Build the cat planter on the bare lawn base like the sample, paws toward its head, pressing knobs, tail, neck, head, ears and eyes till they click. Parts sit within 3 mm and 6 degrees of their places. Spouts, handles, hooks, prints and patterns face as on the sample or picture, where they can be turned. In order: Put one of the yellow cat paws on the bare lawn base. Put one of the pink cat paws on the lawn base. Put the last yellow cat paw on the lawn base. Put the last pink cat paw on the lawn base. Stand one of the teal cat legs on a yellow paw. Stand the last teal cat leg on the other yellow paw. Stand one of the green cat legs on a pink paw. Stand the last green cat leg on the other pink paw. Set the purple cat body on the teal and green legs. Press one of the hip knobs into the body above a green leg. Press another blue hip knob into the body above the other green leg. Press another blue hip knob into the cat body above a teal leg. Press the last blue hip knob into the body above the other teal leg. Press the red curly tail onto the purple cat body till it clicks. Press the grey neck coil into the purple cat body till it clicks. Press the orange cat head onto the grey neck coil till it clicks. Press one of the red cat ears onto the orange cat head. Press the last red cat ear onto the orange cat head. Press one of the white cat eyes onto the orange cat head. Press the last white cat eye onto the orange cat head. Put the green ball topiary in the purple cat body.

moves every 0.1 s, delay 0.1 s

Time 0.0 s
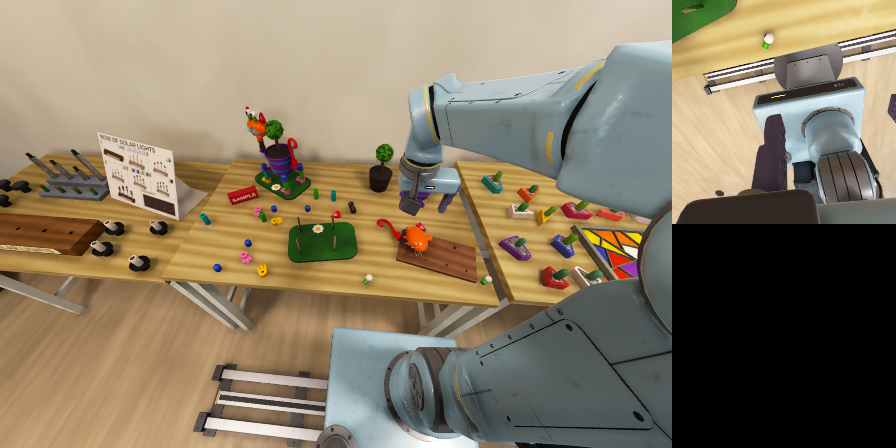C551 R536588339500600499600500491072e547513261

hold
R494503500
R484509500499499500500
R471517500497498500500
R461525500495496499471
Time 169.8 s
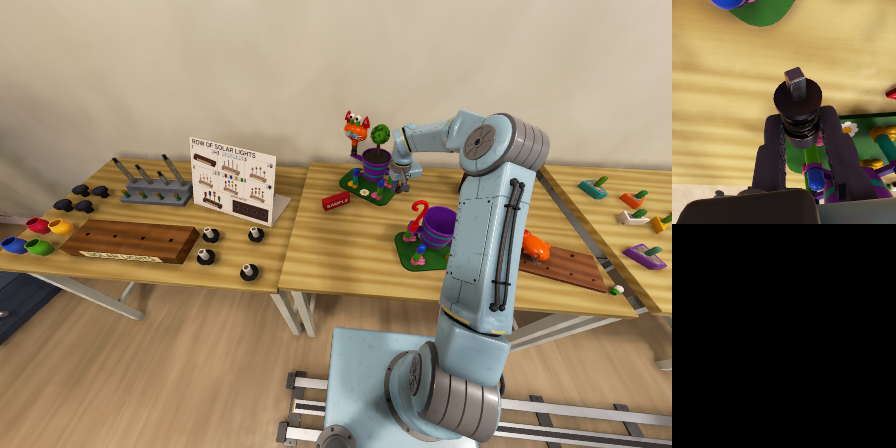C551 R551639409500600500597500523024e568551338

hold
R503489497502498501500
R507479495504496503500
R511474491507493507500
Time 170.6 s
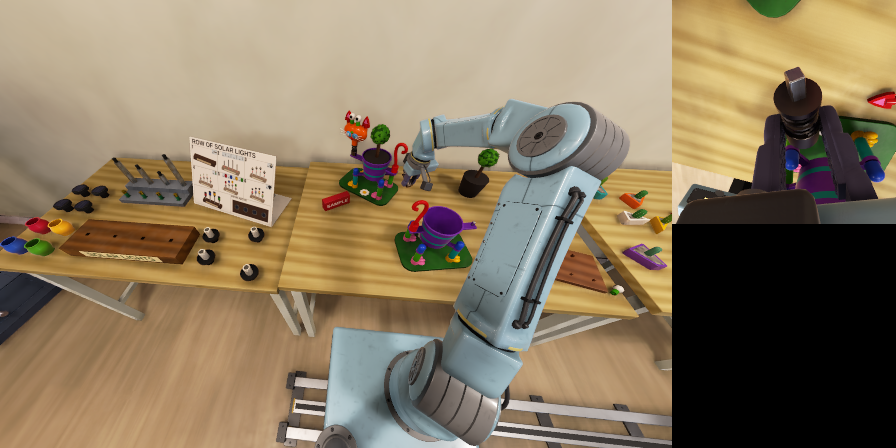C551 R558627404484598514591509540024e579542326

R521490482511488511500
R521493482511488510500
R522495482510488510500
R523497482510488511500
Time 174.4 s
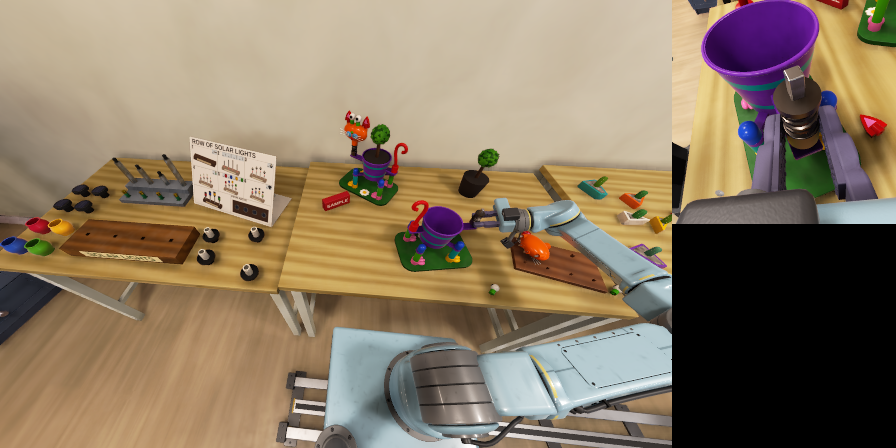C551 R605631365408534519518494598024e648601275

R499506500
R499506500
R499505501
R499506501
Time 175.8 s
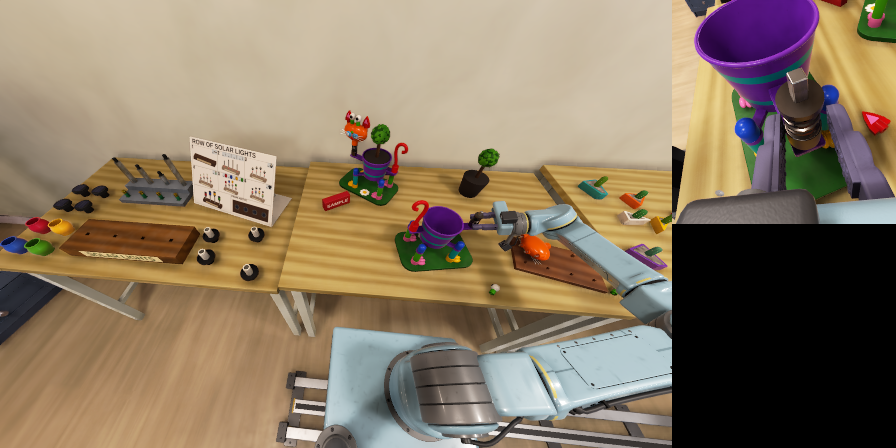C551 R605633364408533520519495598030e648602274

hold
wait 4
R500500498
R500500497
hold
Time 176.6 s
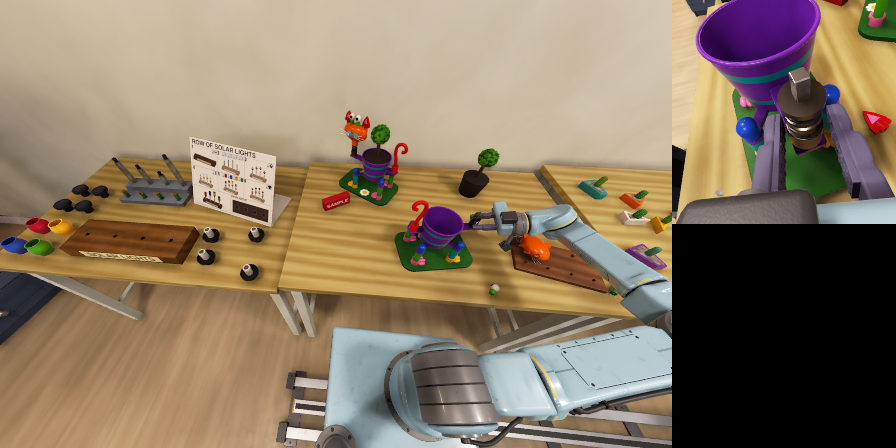C551 R605633364408533520519495598030e648602274

hold
hold
R508493498
R517486497499499499500
R528486496499498494500
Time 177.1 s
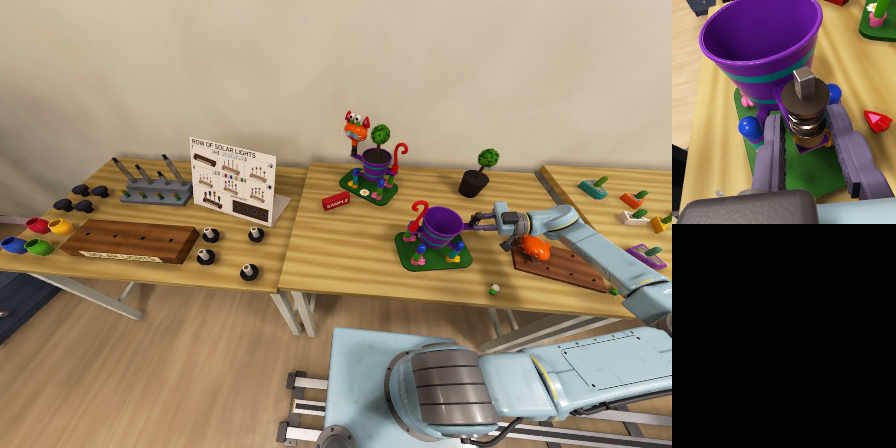C551 R607631363408533519519495598030e648600273

R533491497498497489506
R534497497498496486500
R531504498497495484500
R530508498497494482500e493482514
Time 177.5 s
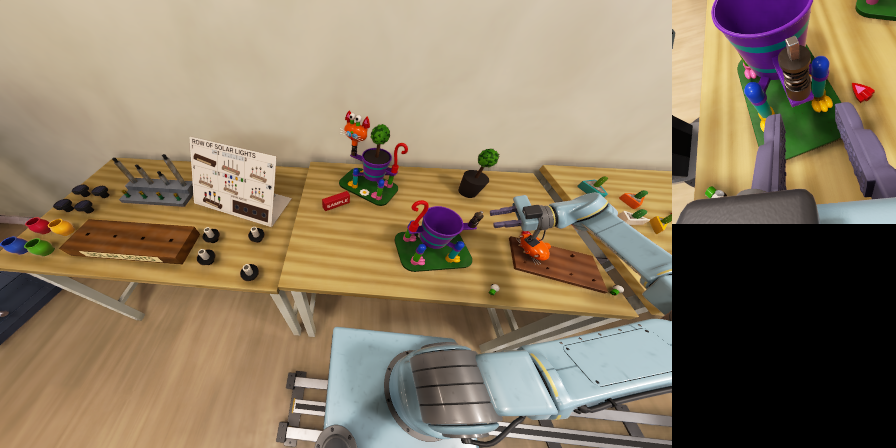C551 R619628362413546515514495599036e646593275

R530508498497494482500e493485514
R530509498497495482500
R530509498497495482500
R530508498497495482500
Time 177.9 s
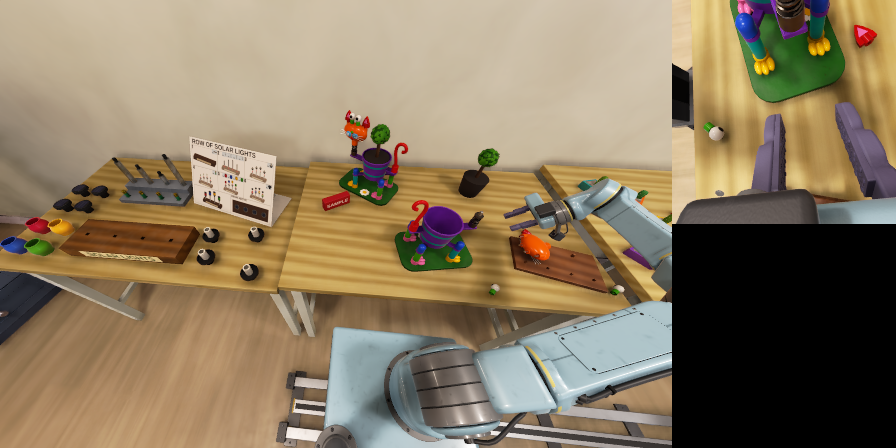C551 R632632361427568506505497600036e643585281

R531508498497494482500
R530508498497494483500
R530508498497495482500
R531507498497495482500
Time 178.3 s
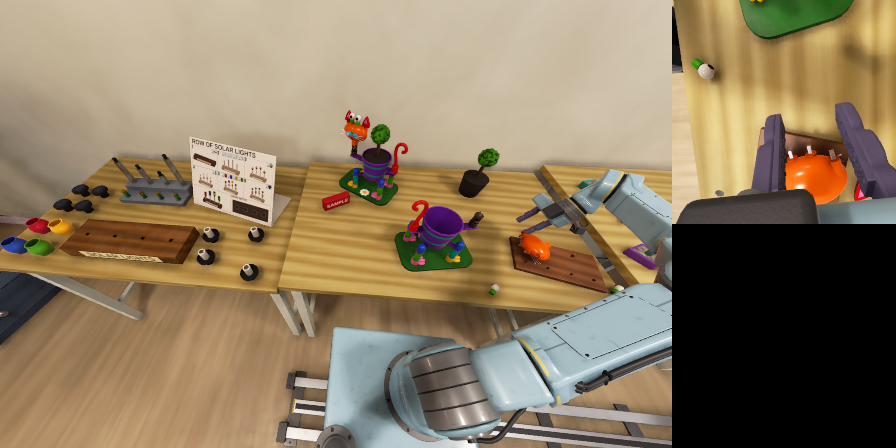C551 R646635360447585498497501600036e640580288

R531507498497495482500
R531507499497494482500e496497508
R531507498497495482500
R531508498498495483500
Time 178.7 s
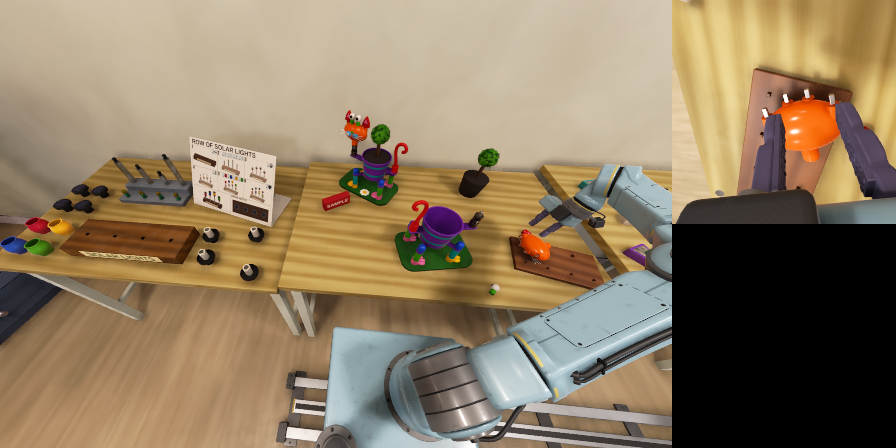C551 R659639360472596491490507599036e637577292

R531508499497494482500
R531510499497495482500
R528513500498495484500
R521517500499496489500
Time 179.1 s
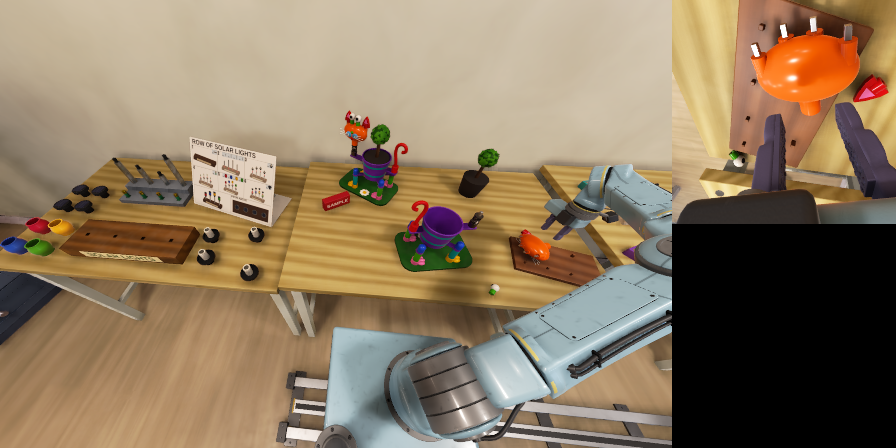C551 R674644359502599485485515598036e636577296

R512518500499499494500
R505511500
R501504500500500500500
hold
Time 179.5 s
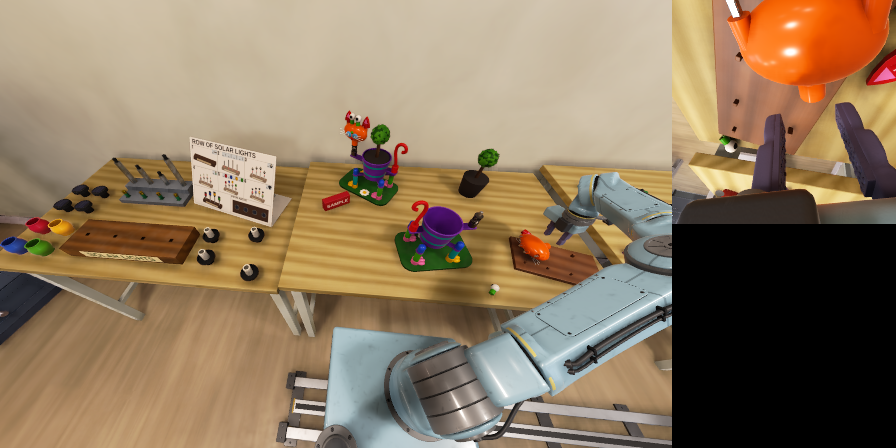C551 R679649359510598484485518597036e636579297

hold
R500509502
R500519504e504515503
R501525504e505518503
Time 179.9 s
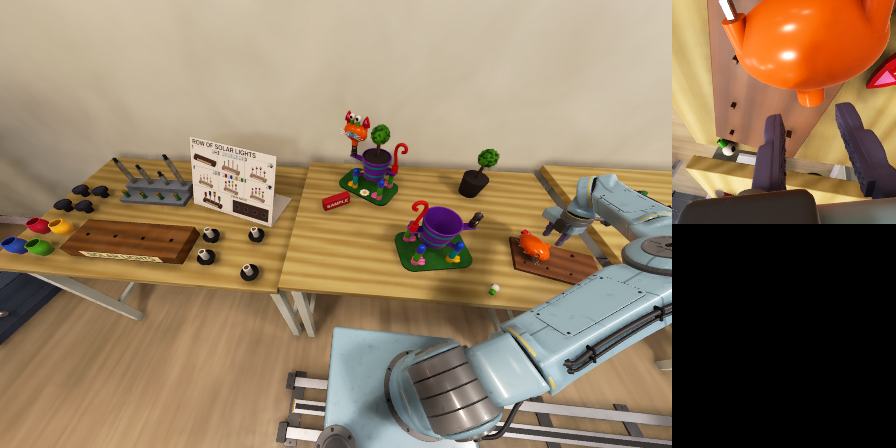C551 R679652360510598484484517597036e637580298

R501524501e505516502
R501518501
R501513501
R501507501
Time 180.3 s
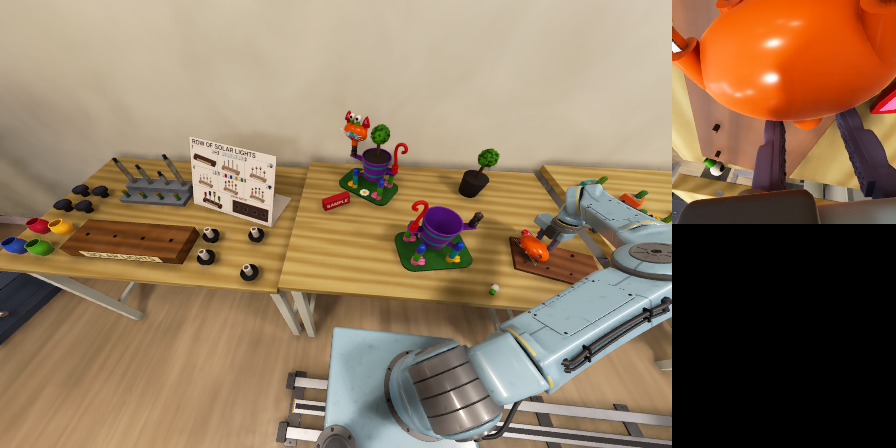C551 R680661360510598484484517597036e638587299

R500502500
hold
R500499500500499500482
hold
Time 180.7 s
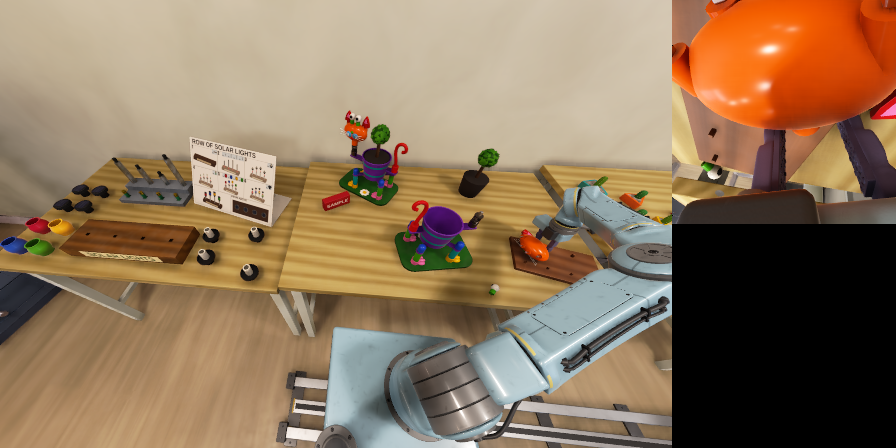C551 R680662361510598484484517597036e639588299

R500500500500500500500
hold
hold
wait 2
R500500500500500500490
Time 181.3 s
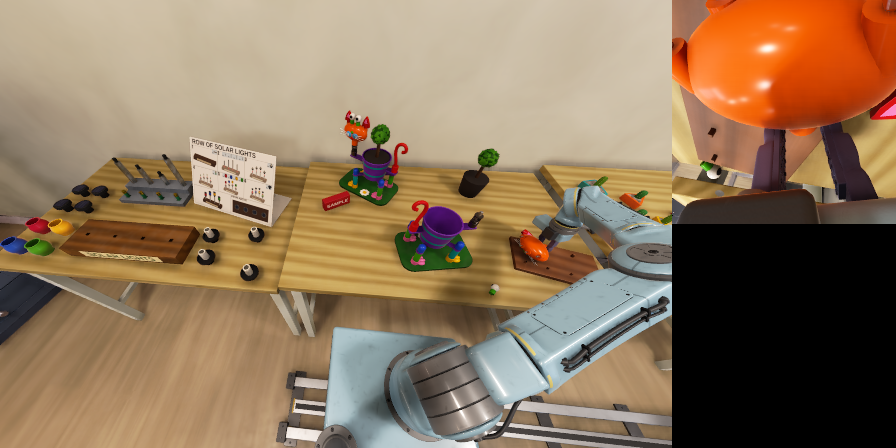C551 R680662361510598484484517597024e639588299

hold
hold
hold
hold
R500488500
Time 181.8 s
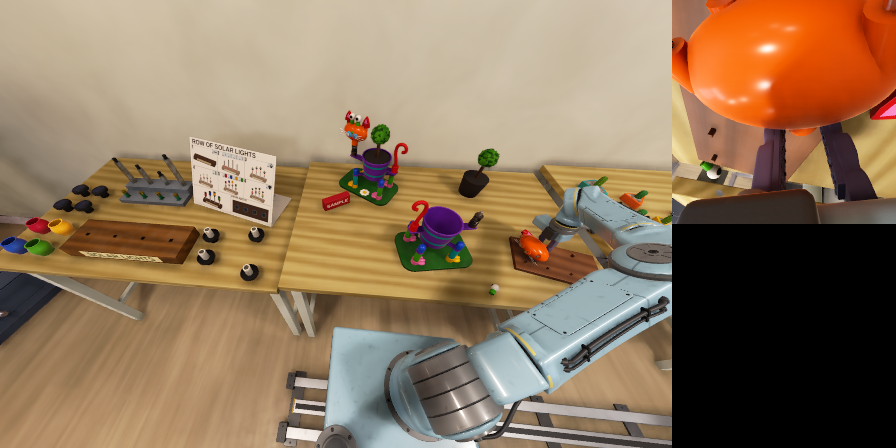C551 R680662361510598484484517597024e639588299

R499476500501501501500
R491467500503504504500
R484467501505508507500
R479472502508510510500e502488483
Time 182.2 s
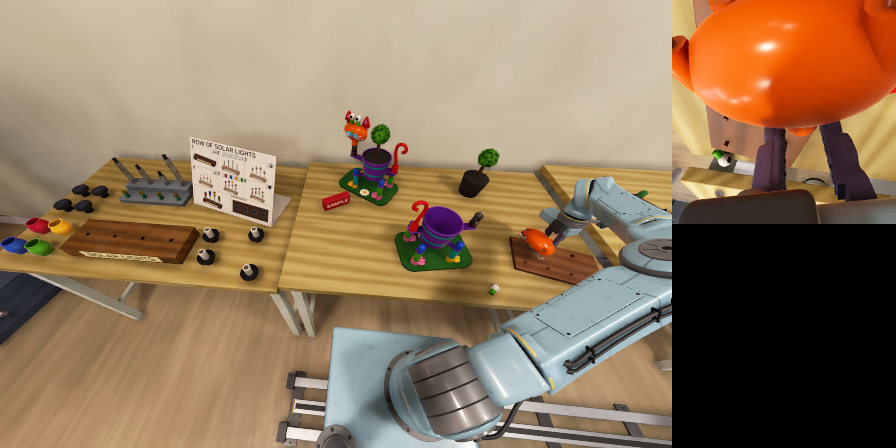C551 R677652361506599487487514598024e637582298

R478480502509512512500
R478483502509513512500
R476484503509512512500
R476485503510512512500
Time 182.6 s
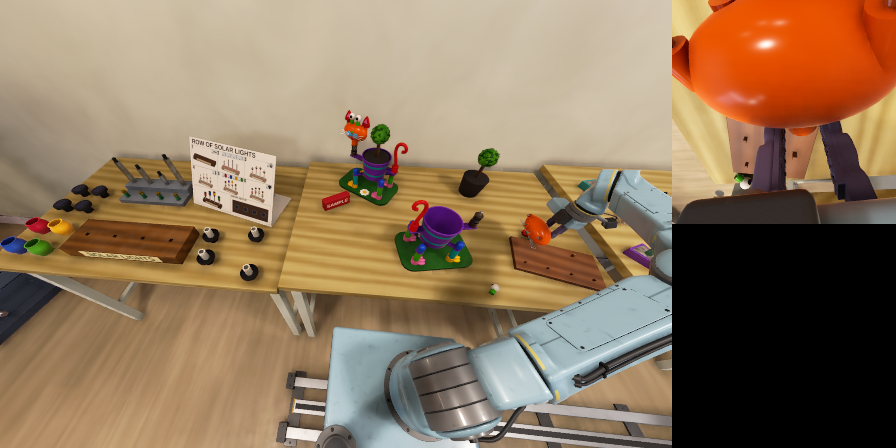C551 R668642362488599500504500600024e638578290

R477485503510513512500
R476485503509513513500e507503475
R476486503509512512500e507505474
R476486503509512512500e506506474
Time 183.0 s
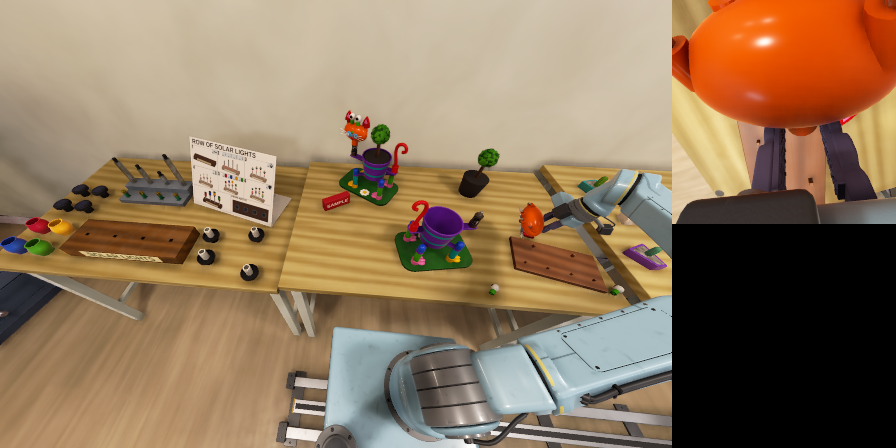C551 R657635363472594518524489597024e641577280

R475486503510512512500
R476487503510512512500
R476486503509512512500
R476486503509512512500
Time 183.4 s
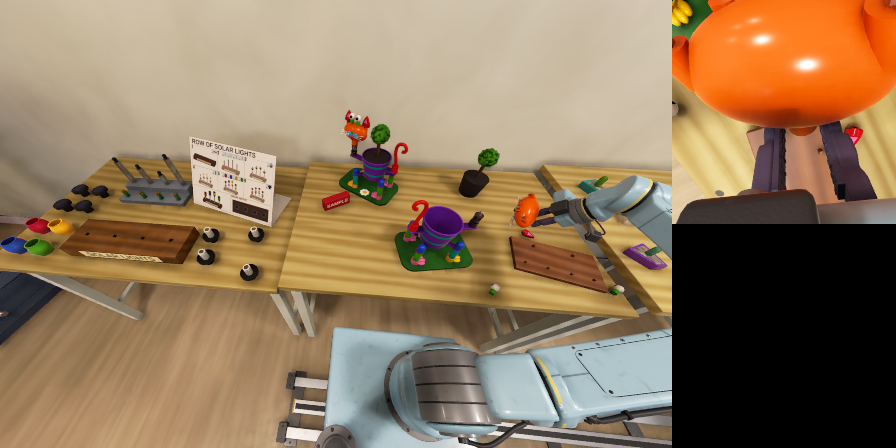C551 R646629364461585537543482588024e643580268

R476487503510512512500
R476487503510513512500
R475487503509512512500e504514477
R475488503509512512500
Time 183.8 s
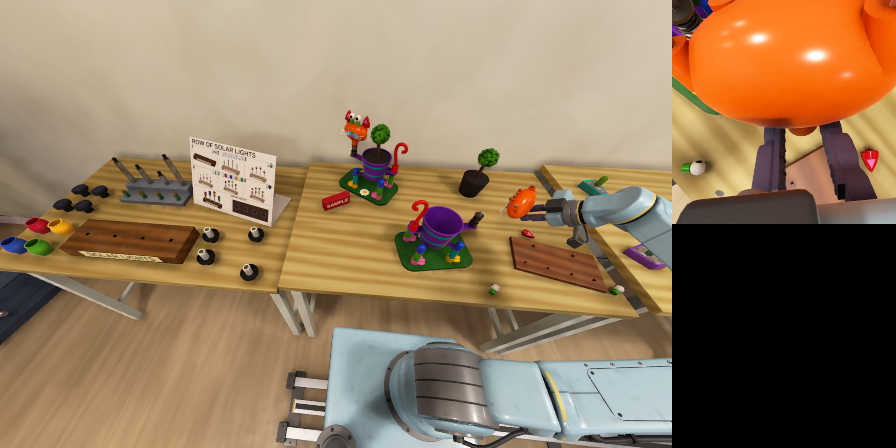C551 R636623365456571555562480575024e645583258

R476488503510512512500
R476488503510512512500
R476489503509512512500
R476489502509513512500
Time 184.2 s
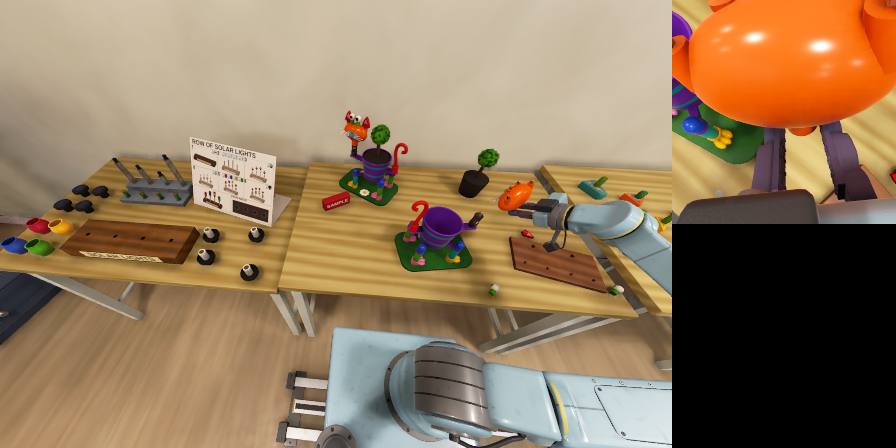C551 R625618367456554572578483560024e646589249

R476489502509513512500
R476490502510512512500
R476492503510512511500
R475494502509512510500
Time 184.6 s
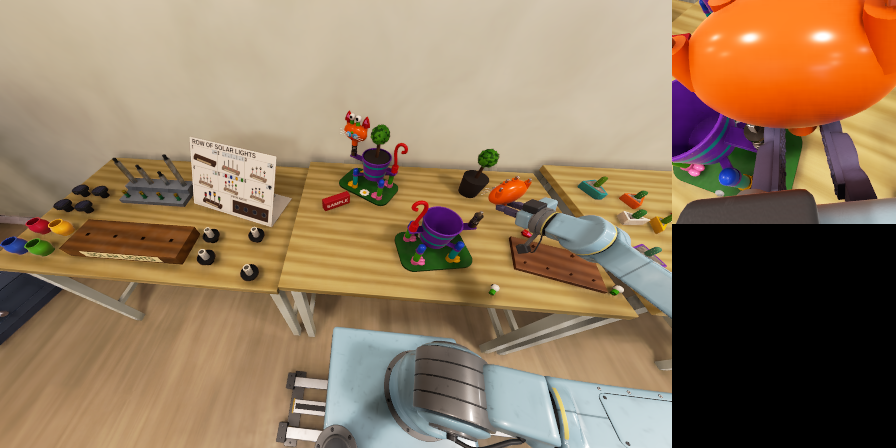C551 R615614367463535586590491542024e644587243

R474497502508511510500
R480504501506508507500
R486511501504504504500
R492510500
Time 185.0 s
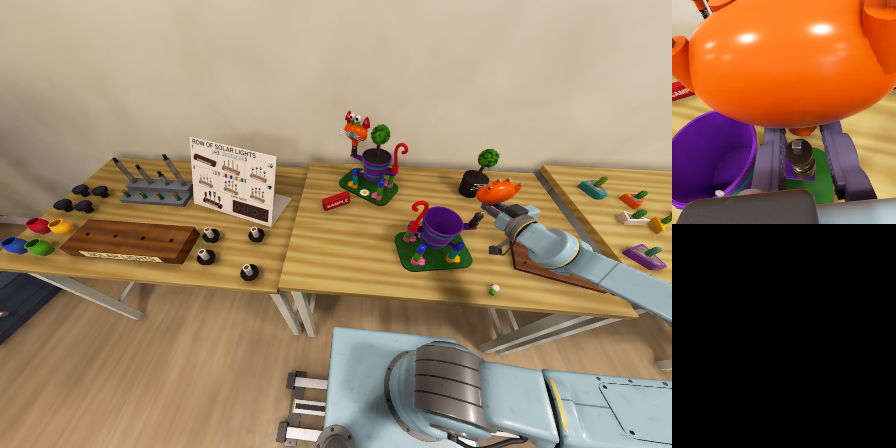C551 R605614368472522593596499529024e640574246

hold
hold
hold
R501501498496500501500
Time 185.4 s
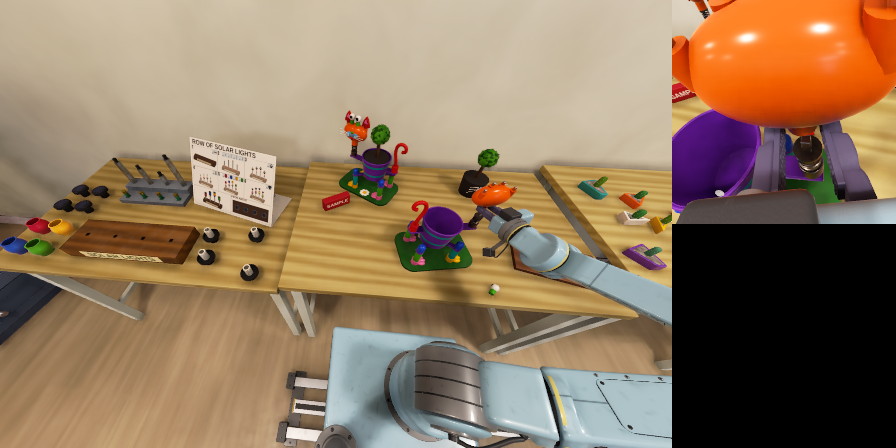C551 R603616368472521594596500528024e641574248

R501501496493501501500
R501501495492500501500
R501501495492500501500
R502501496495500501500
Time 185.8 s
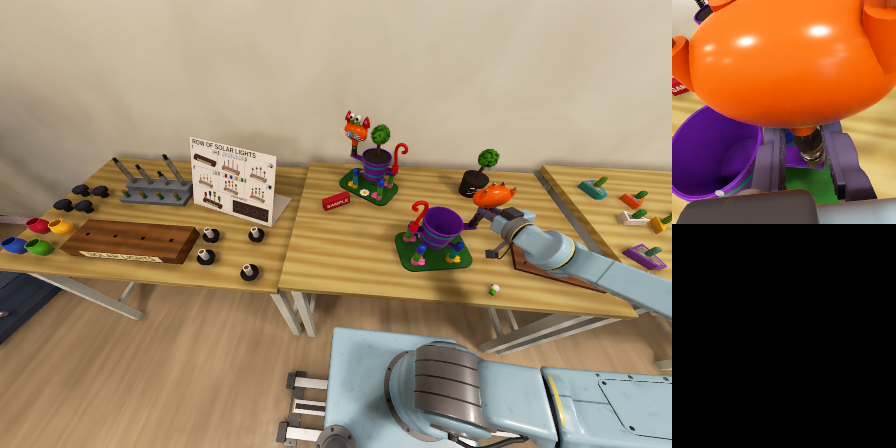C551 R604617366472530591596505528024e639570247

R500500499
hold
hold
R500502500
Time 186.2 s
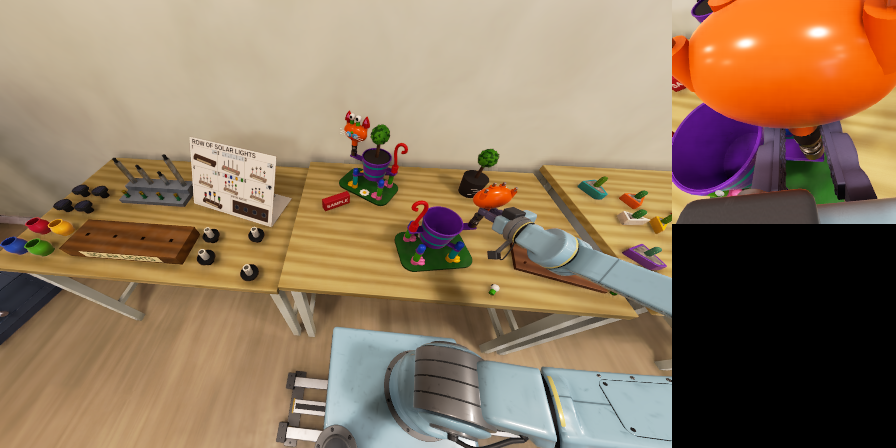C551 R604617366472532590596506528024e637568247

R500504500
R500504500
R500503500
R500503500
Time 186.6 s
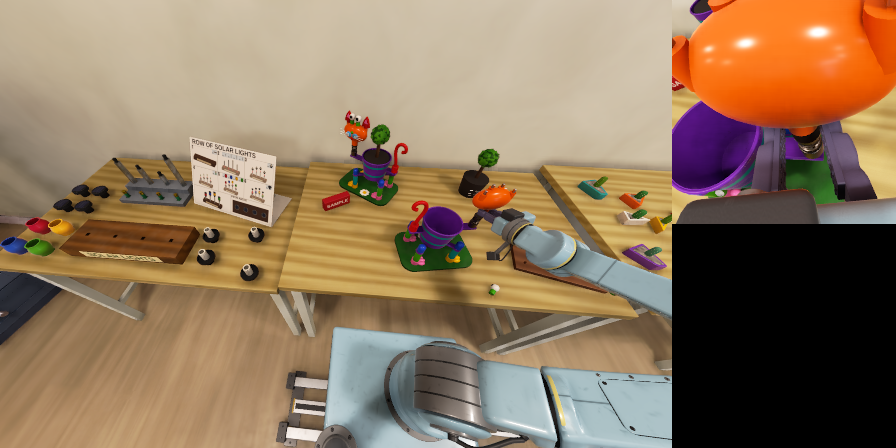C551 R604618366472532590596506528024e638569247

R500503500
R500503500
R500503500
hold
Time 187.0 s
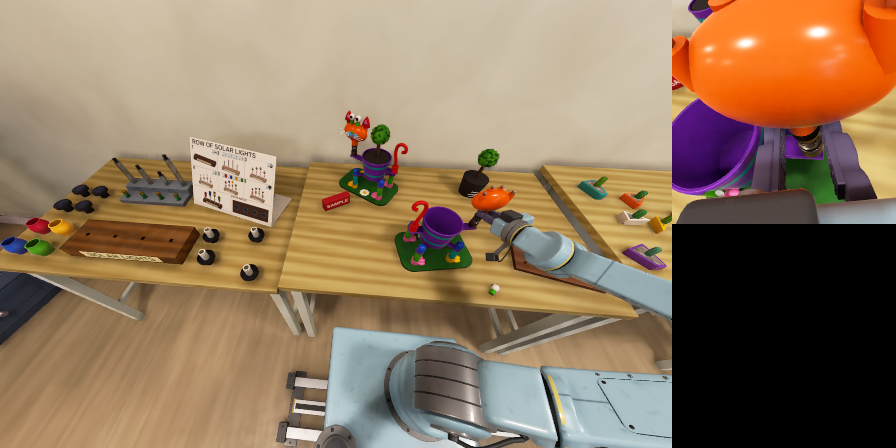C551 R604619366472532590596506528024e638569248

R500501500499500500500
hold
hold
R500502500
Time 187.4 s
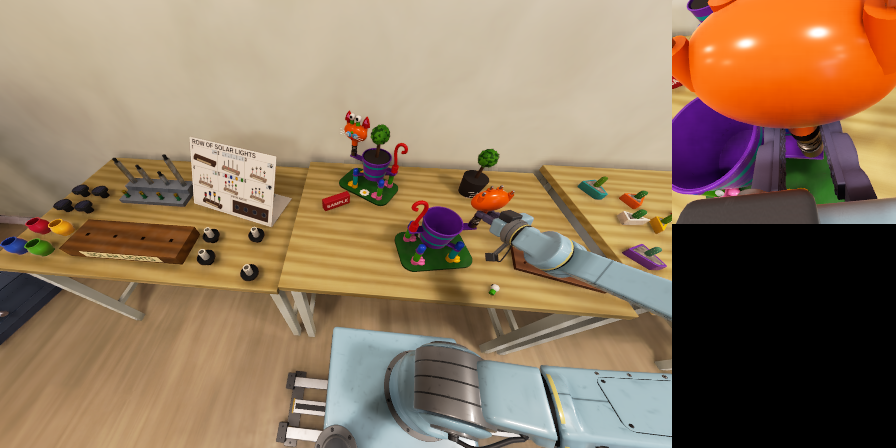C551 R604620366472533590596506528024e638569248

R500505500
R500506500
R500506500
R500506500
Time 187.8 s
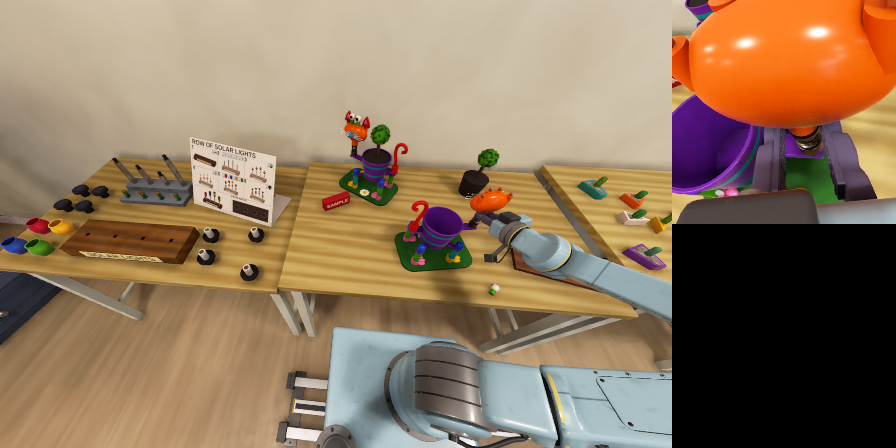C551 R604621366472533590596506528024e639570249

R499506500
R499506500
R499507500
R499507500
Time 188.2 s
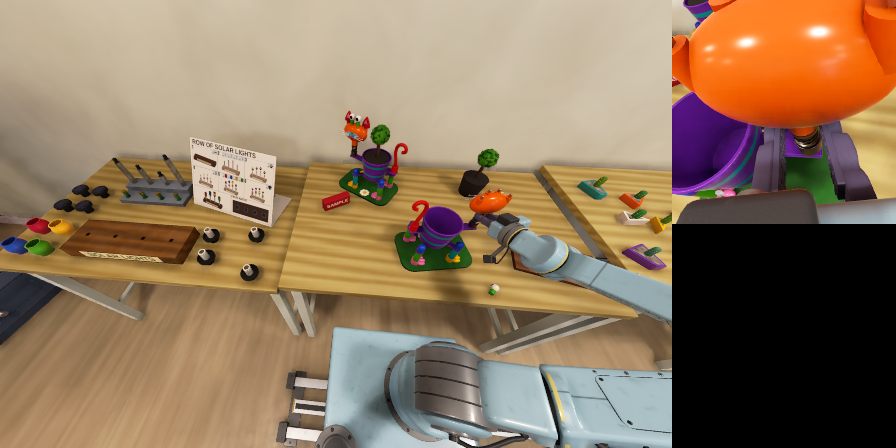C551 R604622366473532591596505527024e639571249

hold
hold
R499503499
R500500499497499502510
R500500499498500501506
